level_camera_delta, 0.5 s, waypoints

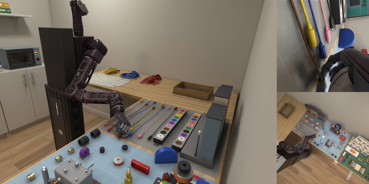R -76 483 679, -31 77 -55, 87 0 -50, 1, tips 15 29 90, 18 48 92, 5 37 55, -8 34 50, -17 33 45. Base. Camera 490, 1 35 94, 100 -3 0

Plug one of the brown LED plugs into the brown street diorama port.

R499486500500500500499t501504499i498496498m500501498r499502497l500501498 B500500500
